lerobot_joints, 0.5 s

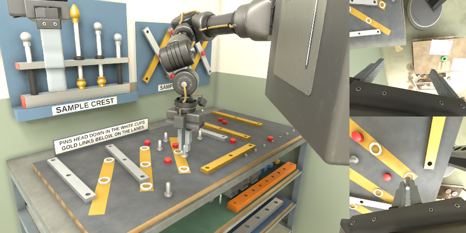R joints 88 46 -116 138 -72 -21 109, 333 -293 97, 0 0 -100, -94 35 0, 11. L joints 139 9 -130 108 -47 38 -142, 484 110 376, 0 0 -100, -54 84 0, 110. Torso joints 874. Camera 265 456 433, 13 -95 -30, -99 -14 1
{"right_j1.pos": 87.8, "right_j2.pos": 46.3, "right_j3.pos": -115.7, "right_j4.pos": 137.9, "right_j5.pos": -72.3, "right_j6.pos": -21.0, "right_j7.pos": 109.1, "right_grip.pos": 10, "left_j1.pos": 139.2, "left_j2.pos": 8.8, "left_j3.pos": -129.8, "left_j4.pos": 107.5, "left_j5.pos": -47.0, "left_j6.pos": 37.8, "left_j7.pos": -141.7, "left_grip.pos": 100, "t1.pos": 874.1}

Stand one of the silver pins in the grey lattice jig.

{"right_j1.pos": 85.4, "right_j2.pos": 44.1, "right_j3.pos": -115.7, "right_j4.pos": 136.3, "right_j5.pos": -71.7, "right_j6.pos": -22.7, "right_j7.pos": 109.2, "right_grip.pos": 0, "left_j1.pos": 139.2, "left_j2.pos": 8.8, "left_j3.pos": -129.8, "left_j4.pos": 107.5, "left_j5.pos": -46.9, "left_j6.pos": 37.9, "left_j7.pos": -141.7, "left_grip.pos": 100, "t1.pos": 874.1}
